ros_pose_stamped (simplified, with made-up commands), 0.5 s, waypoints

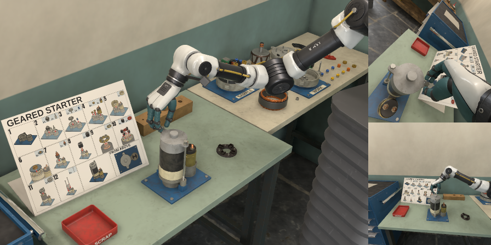R 551 -402 205, -1 0 -100, 98 18 -1, 16, tips 15 31 124, 24 62 125, 6 63 125, -10 40 66, -21 39 60. Base. Camera 1197 760 1107, -44 -71 -56, -86 50 5
pose: {position: {x: 0.5514, y: -0.4018, z: 0.2053}, orientation: {x: -0.639, y: -0.769, z: 0.003, w: 0.001}}
gripper: {position: 0.0162}
thumb: {thumb_x: 0.0149, thumb_y: 0.0313, thumb_z: 0.1242}
index: {index_x: 0.0236, index_y: 0.0623, index_z: 0.1254}
middle: {middle_x: 0.0060, middle_y: 0.0627, middle_z: 0.1250}
ring: {ring_x: -0.0097, ring_y: 0.0399, ring_z: 0.0660}
little: {little_x: -0.0212, little_y: 0.0388, little_z: 0.0597}
base: {forward: 0.0000, left: 0.0000, turn_left: 0.000}

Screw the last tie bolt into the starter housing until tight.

pose: {position: {x: 0.5506, y: -0.4015, z: 0.2046}, orientation: {x: -0.640, y: -0.768, z: 0.002, w: 0.001}}
gripper: {position: 0.0033}
thumb: {thumb_x: 0.0150, thumb_y: 0.0378, thumb_z: 0.1242}
index: {index_x: 0.0237, index_y: 0.0529, index_z: 0.1256}
middle: {middle_x: 0.0060, middle_y: 0.0549, middle_z: 0.1251}
ring: {ring_x: -0.0098, ring_y: 0.0399, ring_z: 0.0659}
little: {little_x: -0.0209, little_y: 0.0387, little_z: 0.0598}
base: {forward: -0.0001, left: -0.0001, turn_left: 0.000}
